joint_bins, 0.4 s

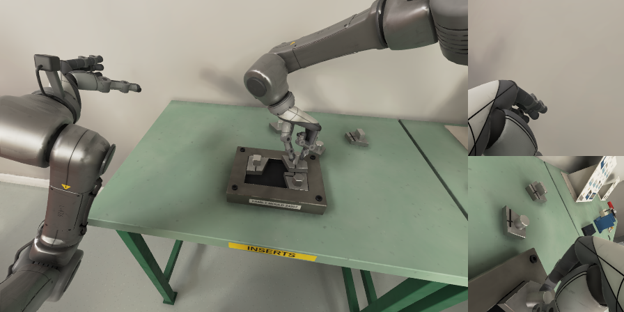R joints 112 36 -120 78 -70 94 -60, 591 -164 82, -34 -1 -94, 20 -98 -6, 4, tips 16 37 133, 17 65 135, 7 48 67, -12 47 60. L joints 32 28 -8 144 -4 -92 105, 602 265 301, 83 -50 -23, -54 -83 -16, 104, tips 9 10 133, 25 -112 135, 7 -113 135, -11 -113 131. Torso joints 642. Base. Camera 140 3 487, 74 1 -67, 2 -100 0

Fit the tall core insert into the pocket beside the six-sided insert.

125 126 128 127 127 126 130 0 128 128 128 128 128 128 128 128 128 128 128 128 128 128 128 128 128 128 128 255 128 128 128 128 128 128 128 128 128 128 128 128 128 128 128 128
